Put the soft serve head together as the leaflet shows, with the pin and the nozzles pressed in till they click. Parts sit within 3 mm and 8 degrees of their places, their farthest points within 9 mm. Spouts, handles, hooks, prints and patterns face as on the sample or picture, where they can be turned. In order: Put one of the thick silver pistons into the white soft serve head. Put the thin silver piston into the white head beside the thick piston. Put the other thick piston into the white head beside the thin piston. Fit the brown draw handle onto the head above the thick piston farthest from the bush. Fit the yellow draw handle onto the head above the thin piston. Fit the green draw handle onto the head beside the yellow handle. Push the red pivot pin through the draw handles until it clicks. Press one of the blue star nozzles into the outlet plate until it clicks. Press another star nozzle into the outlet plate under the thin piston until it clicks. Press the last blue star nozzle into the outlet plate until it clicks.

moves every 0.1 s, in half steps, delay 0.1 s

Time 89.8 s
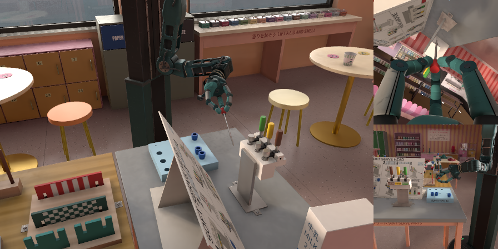C531 R536634499519544412596510525011t500485651i511506651m487508652e479614574

R526508504463492484500
R520506502465492484500
R514504501468492485500
R510504502472492488500
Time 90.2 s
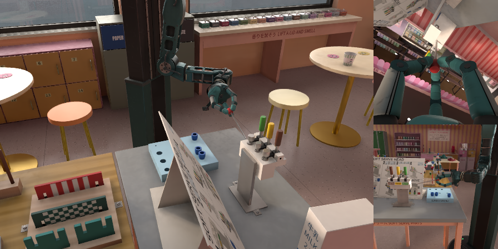C531 R542635499527517405596507528011t500485651i511506651m487508652e480614572

R506502501479494491500
R502502500487496493500
hold
Rt500521488i474485481m526484480
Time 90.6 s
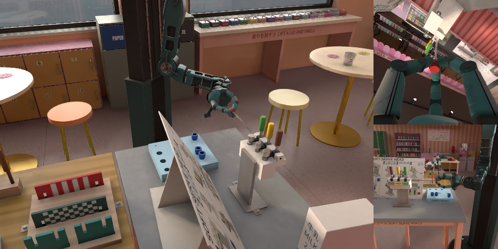C531 R543635500532500405595505532011t500485651i511506651m487508652e481614572

hold
hold
R501500496498500500500
R502500492
R504502489496502499500
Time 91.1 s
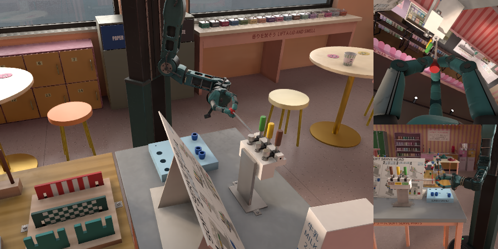C531 R543635499532499405595505532011t500485651i511506651m487507651e481614572

R507502485496502499500
R508502481
R507500479
R507500477m526483480
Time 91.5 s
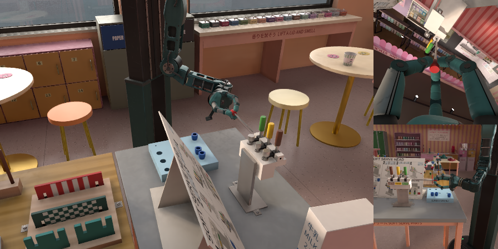C531 R545636496531496405595505531011t500485651i511506651m487507651e484615572

R507500477
R509500477
R509500477
R508500481
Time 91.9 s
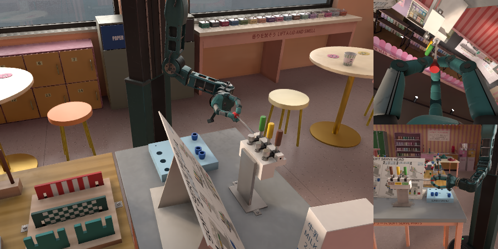C531 R546636492531497405595505531011t500485651i511506651m487507651e487615572

R503500486i475485482m526483480
Rm526483480
R500500498m526483480
Rm526483480
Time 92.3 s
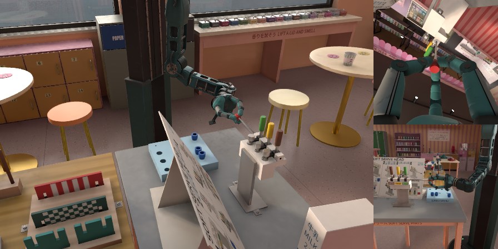C531 R547636489531497405595505531011t500485651i511506652m487507651e488615572

Rm526483480
R500498498m526483480
R504498491m526483480
R507500479m526483480
R512500466m526483480
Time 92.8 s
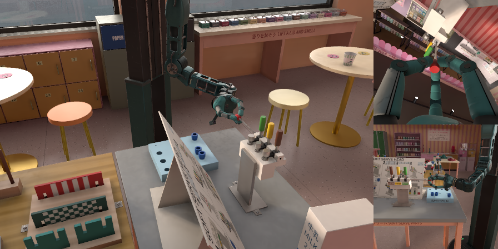C531 R548635487531496405595505531011t500485651i511506652m487507651e489615572

R516500456m526483480
R519500451m526483480
R517500450m526483480
R513500460m526483480
